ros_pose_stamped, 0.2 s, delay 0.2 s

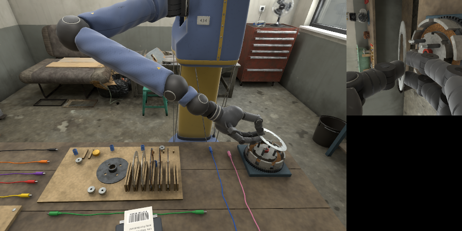R 710 119 148, 2 89 -45, 0 -45 -89, 0, tips 0 -9 175, 15 8 178, -15 8 178. Base. Camera 1228 -191 579, -82 -1 -57, -2 100 1
pose: {position: {x: 0.7097, y: 0.1185, z: 0.1481}, orientation: {x: -0.852, y: 0.005, z: -0.009, w: 0.524}}
gripper: {position: 0.0000}
thumb: {thumb_x: 0.0000, thumb_y: -0.0093, thumb_z: 0.1747}
index: {index_x: 0.0152, index_y: 0.0082, index_z: 0.1776}
middle: {middle_x: -0.0152, middle_y: 0.0081, middle_z: 0.1777}
base: {forward: 0.0000, left: 0.0000, turn_left: 0.000}

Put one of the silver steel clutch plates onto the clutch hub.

pose: {position: {x: 0.7092, y: 0.1225, z: 0.1226}, orientation: {x: -0.868, y: 0.007, z: -0.016, w: 0.496}}
thumb: {thumb_x: 0.0000, thumb_y: 0.0127, thumb_z: 0.1627}
index: {index_x: 0.0152, index_y: -0.0138, index_z: 0.1656}
middle: {middle_x: -0.0152, middle_y: -0.0138, middle_z: 0.1656}
